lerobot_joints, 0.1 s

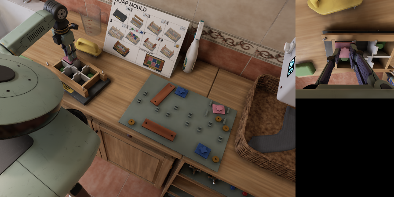R joints -102 110 75 99 68 100 0, 545 356 106, 0 0 -100, -3 -100 0, 28. Torso joints 602. Base. Camera 71 -371 911, 50 27 -82, 56 -82 7
{"j1.pos": -101.6, "j2.pos": 109.8, "j3.pos": 75.1, "j4.pos": 99.0, "j5.pos": 67.9, "j6.pos": 100.5, "j7.pos": -0.5, "grip.pos": 23, "t1.pos": 602.4, "forward.pos": 0.0, "left.pos": 0.0, "turn_left.pos": 0.0}

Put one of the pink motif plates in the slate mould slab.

{"j1.pos": -101.7, "j2.pos": 109.4, "j3.pos": 75.4, "j4.pos": 99.5, "j5.pos": 68.3, "j6.pos": 100.1, "j7.pos": -0.3, "grip.pos": 0, "t1.pos": 602.4, "forward.pos": 0.0, "left.pos": 0.0, "turn_left.pos": 0.0}
